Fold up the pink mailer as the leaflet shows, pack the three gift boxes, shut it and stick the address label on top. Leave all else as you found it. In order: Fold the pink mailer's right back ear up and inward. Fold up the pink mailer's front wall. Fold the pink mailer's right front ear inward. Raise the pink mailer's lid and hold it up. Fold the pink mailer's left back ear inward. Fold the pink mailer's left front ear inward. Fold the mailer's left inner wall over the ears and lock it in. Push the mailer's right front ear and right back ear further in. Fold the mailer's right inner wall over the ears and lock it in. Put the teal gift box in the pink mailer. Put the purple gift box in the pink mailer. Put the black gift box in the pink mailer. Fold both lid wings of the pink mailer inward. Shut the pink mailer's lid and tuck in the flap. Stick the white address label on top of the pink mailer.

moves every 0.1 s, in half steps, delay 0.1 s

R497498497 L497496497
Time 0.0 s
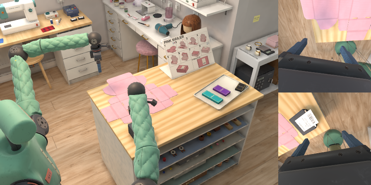C539 R489756503500600500522500402110e495718377 L421757642500600500522500402110e296718627

R499496499 L497494497
R500490497e503496511 L499488499e513498507
R498480496e503488508 L499480499e513488507
R497472497e503480508 L498472496e512480508
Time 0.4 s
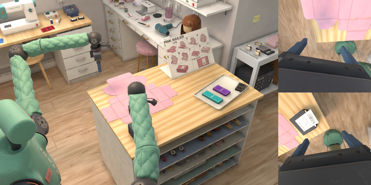C539 R489754503500600500522500402110e495717377 L421755642500600500522500402110e296716627

R497466497e503472511 L498464496e512474508
R499458499e503466511 L497456497e512468508
R499450499e503462511 L497450497e513462507
R497444497e502458510 L497444497e513460507
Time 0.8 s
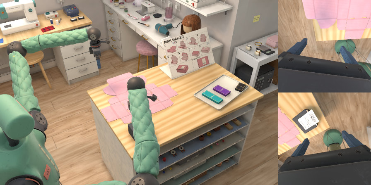C539 R489745503500600500522500402110e495708378 L421746642500600500522500402110e296707627

R498448496e502460510 L499448499e513462507
R500452497e502462510 L499452499e513464507
R499458499e503466511 L497458497e513466507
R497460497e503466511 L497458497e512466508
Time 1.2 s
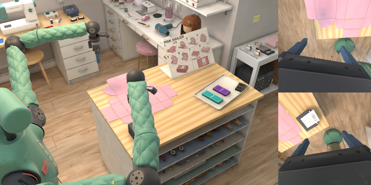C539 R489735503500600500522500402110e495699378 L421736642500600500522500402110e296698627

R497458497e503464508 L498456496e512466508
R498454496e502462510 L498454496e513464507
R498456496e503464511 L497456497e513466507
R497460497e503468511 L497458497e512468508
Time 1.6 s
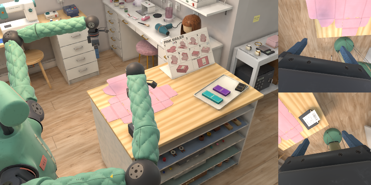C539 R489726503500600500522500402110e494690377 L421727642500600500522500402110e296689627

R499460499e503466511 L499458499e513466507
R499460499e503468511 L499460499e513468507
R498460496e503468511 L497460497e512470508
R498460496e505466510 L498458496e512468508
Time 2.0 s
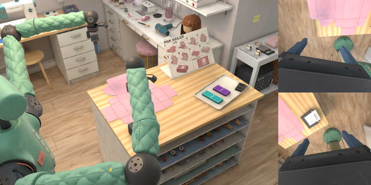C539 R489718503500600500522500402110e494681378 L421719642500600500522500402110e296681627

R497456497e503464511 L498454496e514464508
R497456497e503464511 L497456497e513466507
R497458497e503466511 L497458497e513466507
R497460497e503468511 L497460497e514468508
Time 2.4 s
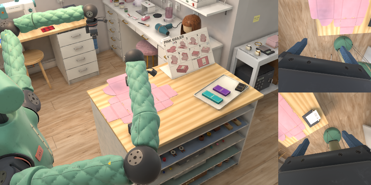C539 R489709503500600500522500402110e494673377 L421710642500600500522500402110e296672627

R500460497e503468511 L497460497e513468509
R500458497e503466511 L498458496e513468509
R497456497e503464511 L498454496e514464508
R497458497e503464511 L497456497e514464508
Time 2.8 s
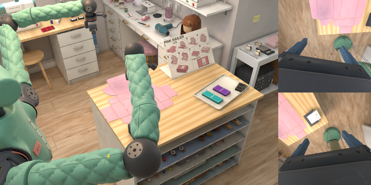C539 R489700503500600500522500402110e495664377 L421702642500600500522500402110e296663627

R497456497e503464511 L497454497e514464508
R498456496e503464511 L497454497e514466508
R498456496e503464511 L497454497e514466508
R497458497e503466511 L498458496e514468508
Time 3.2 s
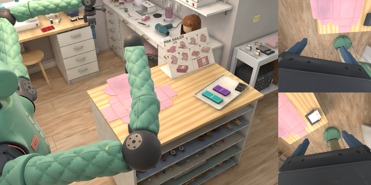C539 R489691503500600500522500402110e494655377 L421692642500600500522500402110e296654627

R497458497e505468513 L498458496e514468508
R497460497e505466513 L497460497e514466508
R498462496e503466511 L497462497e513466509
R498468496e505470510 L497468497e513468509
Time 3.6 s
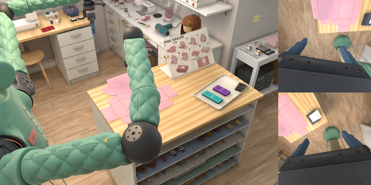C539 R489683503500600500522500402110e495646377 L421684642500600500522500402110e296646627

R498476496e505480513 L498474496e513480509
R497486497e503492514 L498484496e514494508
hold
L497494497
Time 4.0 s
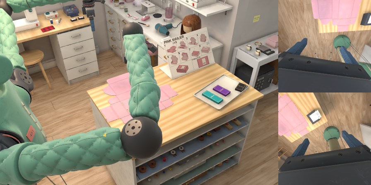C539 R489680503500600500522500402110e495643377 L421682642500600500522500402110e296642627

hold
hold
hold
B501498502
B502495505
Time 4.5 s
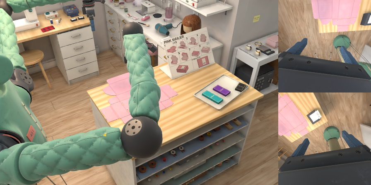C539 R489680503500600500522500402110e495643377 L421681642500600500522500402110e296642626

B504490510
B506485515
B508480520
B510476523
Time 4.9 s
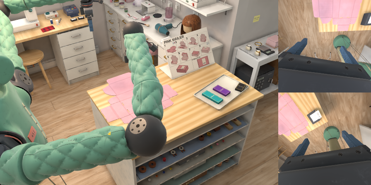C539 R490680504500600500525500403110e502643378 L417682641500600500526500403110e292642619

B512472528
B514467534
B516463538
B518460541
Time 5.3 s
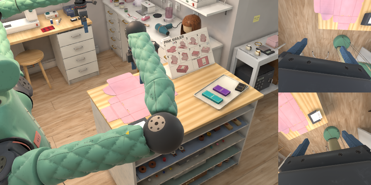C539 R493680506500600500534500406110e517643383 L407681635500600500535500406110e284642601

B520456544
B521452548
B523448554
B524447554
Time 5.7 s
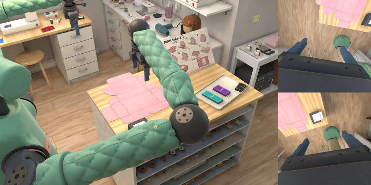C539 R496680510500600500547500412110e539643392 L393682626500600500548500412110e276642573

B526443558
B528440561
B528439562
B529438563
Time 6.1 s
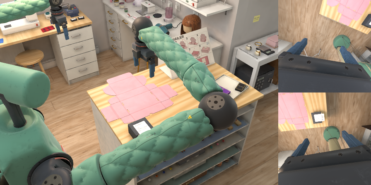C539 R500680516500600500562500422110e564643408 L378681611500600500563500422110e272642538

B530435566
B531434568
B531434568
B531434568
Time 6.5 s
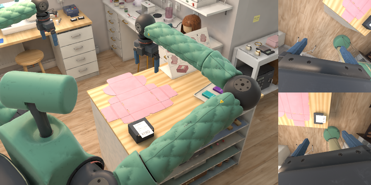C539 R503680523500600500577500436110e587643430 L364681592500600500577500436110e275642498

B532432569
B531433568
R503498497 B531435567
B531435567
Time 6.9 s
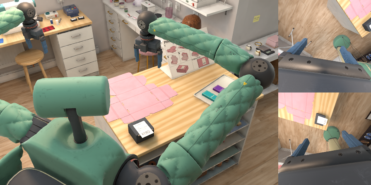C539 R505680531500600500589500454110e606643458 L354681569500600500589500454110e287642459

B530436566
B529438564
B528439563
B527441560
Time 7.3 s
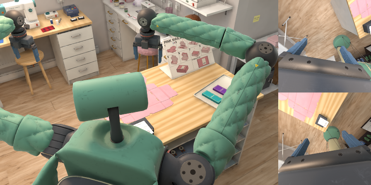C539 R504680539500600500596500472110e618643487 L349681546500600500596500473110e305642424

B525445555
B524447554
B523450552
B521453548
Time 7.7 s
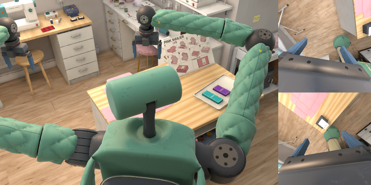C539 R503680545500600500599500489110e623643513 L349681526500600500599500489110e325642400

B520456545
B518461540
B516464536
B513469531
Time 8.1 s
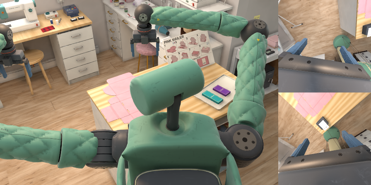C539 R501680550500600500600500502110e625643533 L351681511500600500600500502110e343642383

B511472528
B510477523
B508482518
B505487513
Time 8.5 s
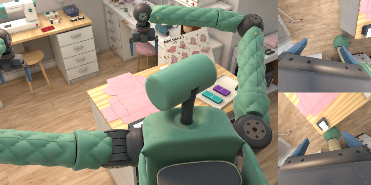C539 R500680552500600500599500510110e624643544 L353681501500600500599500510110e355642374

B503492509
B502496504
B503495504
B505488509
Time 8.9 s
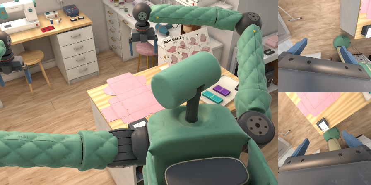C539 R499680553500600500599500512110e624643547 L354681499500600500599500513110e358642372

B510478515
B515469521
B518460527
B521453532
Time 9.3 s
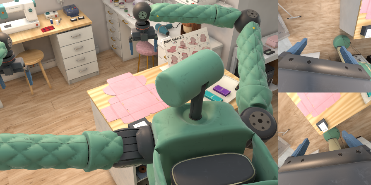C539 R501680557500600500598500518110e629643560 L359681495500600500598500518110e372641369

B525448536
B527443539
B528441541
B529440542
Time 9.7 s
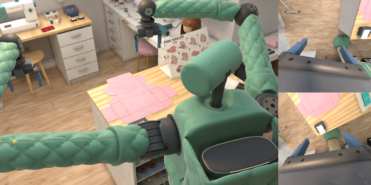C539 R505680566500600500596500529110e630643584 L371681489500600500596500529110e399642364

B529440541
B527443539
B525448536
B523452533
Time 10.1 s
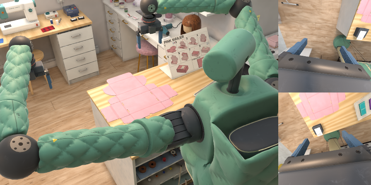C539 R508680577500600500592500540110e630643609 L385681483500600500591500540110e427642363

B518460528
B514469521
B510478515
B505489508
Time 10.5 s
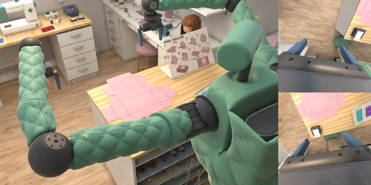C539 R509680583500600500588500547110e627643622 L393681480500600500588500547110e443642363

hold
hold
hold
hold
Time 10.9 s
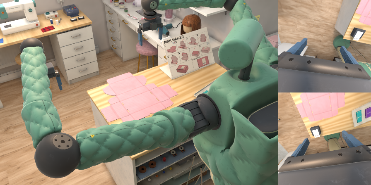C539 R509680583500600500588500548110e628643623 L393682479500600500588500548110e444642363

hold
hold
hold
hold
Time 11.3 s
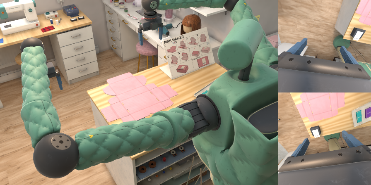C539 R510680584500600500588500548110e629643624 L394681480500600500588500548110e443642364

hold
R494500489486510506460 L499520501503498497495
R485504481473520511500 L493540507505494494500
R479504478466524512500 L491550513505492491500
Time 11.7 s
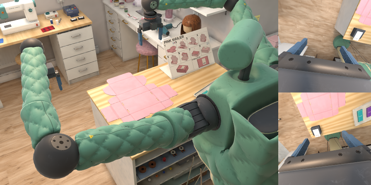C539 R508681582497600493590506543104e629647625 L393685480502600501587498549105e442644364

R477498478464526515500 L493554516505494491500
R475494477461530513500 L495560517507494493500
R475488477459532511500 L498558520508492491500
R471482478457534511500e499550513 L499560524507494490500
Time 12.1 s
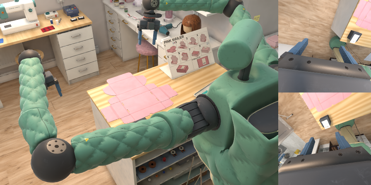C539 R502681577484593468596523519070e630657628 L391698484508599506584490554105e439650365

R470476483452536510500e502552513 L501564528507494490500
R467472491451538509500e502556513 L505566535505494491500
R466466498446540507500e500556511 L508568541504494490500
R465460505442542506500 L513570548505496488500
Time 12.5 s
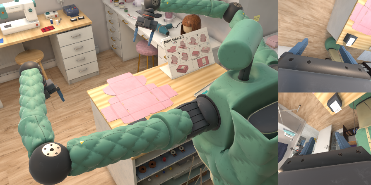C539 R494675574466576444594529482070e633667631 L391713492516598511580481557105e432659370

R462456514442542503500 L516568550504496490500
R461452524441542502500 L519568556505496491500
R463450534436542501500 L523568560505496491500
R463450548433544498500 L530566564504496490500
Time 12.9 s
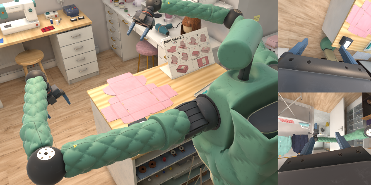C539 R485666579445547431581513443070e636678633 L393729504523596515576472559105e424675377

R464452559432544497500e507544504 L535564568501498490500
R466454572428544495500 L539562572503500491500
R468460585428544495500 L542560575503500491500
R472468594426542494500 L548556578501500493500
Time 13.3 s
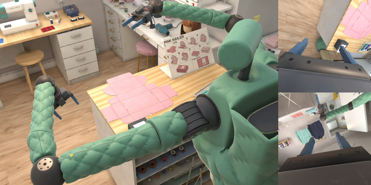C539 R476657593424514437558474423070e640686634 L400744519530594517573466559105e418702390

R475476606423542491500 L554554580500500494500
R480488615422542493500 L557550583500500494500
R484500619422542493500 L559548583500502494500
R489516623420540491500 L562544583498502496500
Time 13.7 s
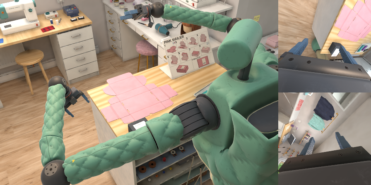C539 R470654617408490463532428438070e645690634 L411756538535592516571462559105e416727408

R493526625420540491500 L566540581499504499500
R499546625419540493500 L569538578499504499500
R506558623419538493500 L571534577497504500500
R510574619418538491500 L572532575497504500500
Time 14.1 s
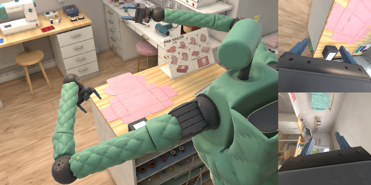C539 R468662645401485500515402485070e649687634 L425766556538592513572462558105e418742427

R515584607423538491500 L569526573499504501500
R522600600422540490500 L572526570497504503500
R526606587423540491500e484488499 L570522566496504504500
R529616574423540491500 L569520561497506506500
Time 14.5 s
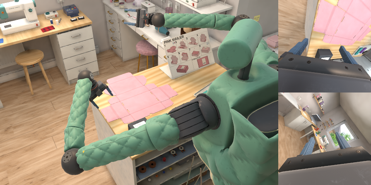C539 R471682669406501533513409540070e650683634 L441773572537592510575464556105e421751446

R532624560427538490500 L566518556499506507500
R537630545429538488500 L565518553497504509500
R541628533432538488500e473498500 L563514550497504509500
R543628518433538487500e470502500 L560512547497504509500
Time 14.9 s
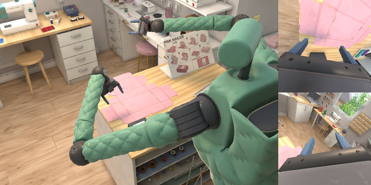C539 R478710681419531549525442577070e648683634 L454778585532595506579470554105e425756461

R545628504434538485500e470512500 L555512543496504510500
R546626491439538484500e469524501 L551510539498504511500e522508570
R546614483443538482500e469530501 L546508535498504511500e521502563
R550612470444536481500e470532500 L544506532499504513500e520502560
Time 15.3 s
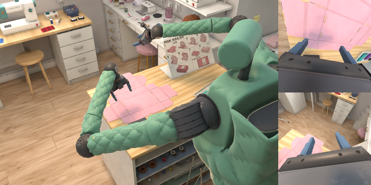C539 R487738682438563548545479587070e645687634 L466781594525597503582477552105e429758474

R550606462448534482500e475538501 L538508530499504513500
R548592457453532480500e470536500 L532504527499502513500
R548586452454532479500e469536498 L529506524499502513500e514506532
R548578446455530477500e472536498 L525504523499504513500e517500546
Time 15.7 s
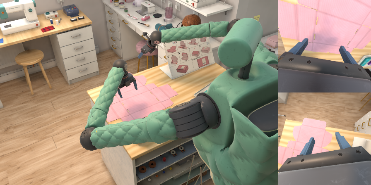C539 R498761674460586532565503576070e643692634 L473783601516599501585486551105e432758483

R546568445460526476500e472534498 L521500522499504513500e509482546
R545558446464524477500e473532497 L516500518499502513500e500474538
R543550445467524477500 L513498515500502511500e500474535
R541540445469522477500 L512498514500502511500
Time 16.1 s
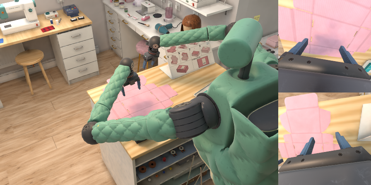C539 R508777662480597510581510558070e641697634 L477784606506600500587495549105e432753489

R535532451472516480500 L508498512500500511500
R520518470484510488500 L506498508
hold
R503496497
